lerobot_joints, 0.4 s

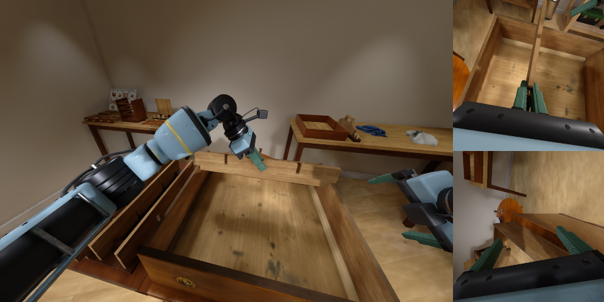R joints 91 63 -46 131 -121 92 120, 509 -299 1070, 67 -1 -74, -67 -45 -60, 110. L joints 108 15 -58 69 -84 85 -39, 599 -4 1078, -1 -61 -79, -100 1 0, 9. Torso joints 418. Base. Head 13 30. Camera 197 20 1350, 85 19 -50, 22 -98 0
{"right_j1.pos": 91.5, "right_j2.pos": 63.2, "right_j3.pos": -46.4, "right_j4.pos": 130.9, "right_j5.pos": -121.1, "right_j6.pos": 92.3, "right_j7.pos": 119.8, "right_grip.pos": 100, "left_j1.pos": 108.3, "left_j2.pos": 15.1, "left_j3.pos": -58.5, "left_j4.pos": 68.7, "left_j5.pos": -83.6, "left_j6.pos": 85.3, "left_j7.pos": -38.5, "left_grip.pos": 8, "t1.pos": 417.5, "forward.pos": 0.0, "left.pos": 0.0, "turn_left.pos": 0.0, "pan.pos": 12.5, "tilt.pos": 29.8}

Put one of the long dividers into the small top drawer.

{"right_j1.pos": 91.5, "right_j2.pos": 63.2, "right_j3.pos": -46.4, "right_j4.pos": 130.9, "right_j5.pos": -121.1, "right_j6.pos": 92.4, "right_j7.pos": 119.8, "right_grip.pos": 100, "left_j1.pos": 106.9, "left_j2.pos": 15.3, "left_j3.pos": -58.9, "left_j4.pos": 69.5, "left_j5.pos": -84.3, "left_j6.pos": 84.1, "left_j7.pos": -38.6, "left_grip.pos": 0, "t1.pos": 417.5, "forward.pos": -0.1, "left.pos": -0.1, "turn_left.pos": 0.0, "pan.pos": 12.5, "tilt.pos": 29.8}
